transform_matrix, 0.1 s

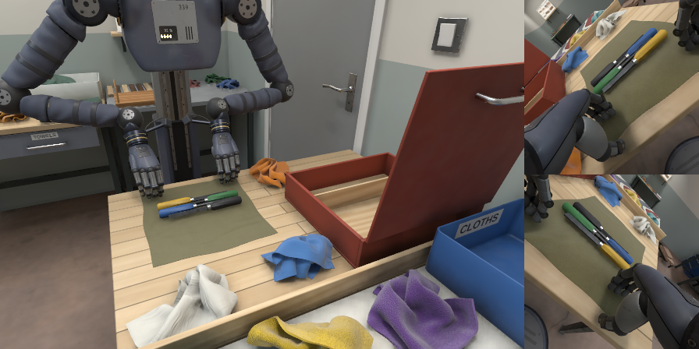R 267 -141 815, 3 0 -100, 99 15 3, 44, tips 15 17 124, 21 77 125, 4 76 125, -13 77 122, -27 80 109. L 269 68 818, 4 0 -100, -99 13 -4, 45, tips 15 -17 124, 21 -77 125, 4 -77 125, -12 -77 122, -27 -79 109. Base. Camera 1165 -195 1304, -81 37 -46, 41 91 1
right matrix: -0.146 0.989 0.033 0.267 0.989 0.146 0.003 -0.141 -0.002 0.033 -0.999 0.815; gripper: 0.044; thumb: 0.015 0.017 0.124; index: 0.021 0.077 0.125; middle: 0.004 0.076 0.125; ring: -0.013 0.077 0.122; little: -0.027 0.080 0.109
left matrix: -0.131 -0.991 0.035 0.269 -0.991 0.131 -0.003 0.068 -0.001 -0.035 -0.999 0.818; gripper: 0.045; thumb: 0.015 -0.017 0.124; index: 0.021 -0.077 0.125; middle: 0.004 -0.077 0.125; ring: -0.012 -0.077 0.122; little: -0.027 -0.079 0.109
base: 0.000 0.000 0.000

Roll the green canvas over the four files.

right matrix: -0.146 0.989 0.035 0.267 0.989 0.146 0.001 -0.141 -0.004 0.035 -0.999 0.812; gripper: 0.045; ring: -0.013 0.078 0.122
left matrix: -0.131 -0.991 0.035 0.269 -0.991 0.131 -0.003 0.068 -0.001 -0.035 -0.999 0.816; ring: -0.012 -0.078 0.122; little: -0.027 -0.080 0.109
